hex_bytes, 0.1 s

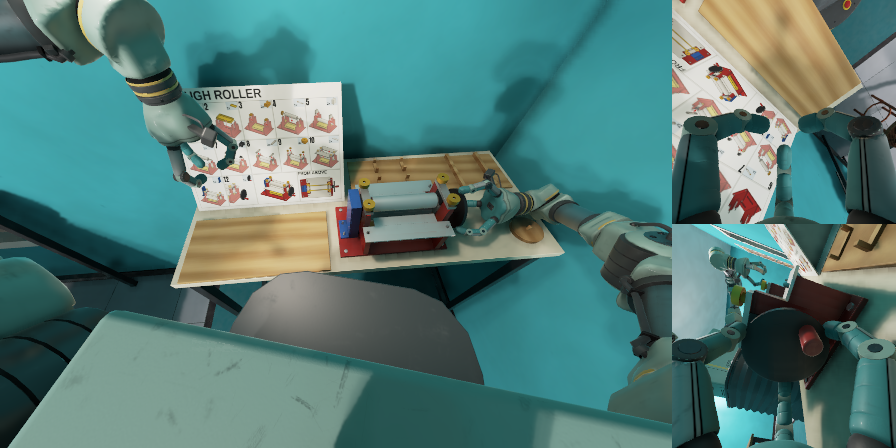R 302 444 352, -99 -2 -10, 1 98 -21, 92, tips 0 -53 146, 48 28 146, -46 28 146. L -257 316 345, 1 100 0, -13 0 -99, 35, tips 0 26 133, 22 -13 132, -22 -13 133. Base. Camera 514, 0 83 56, 100 0 0

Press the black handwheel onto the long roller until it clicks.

802800818800800800747800800800800800800800800800800800800800800800BFB800800800800800800800800800800800800
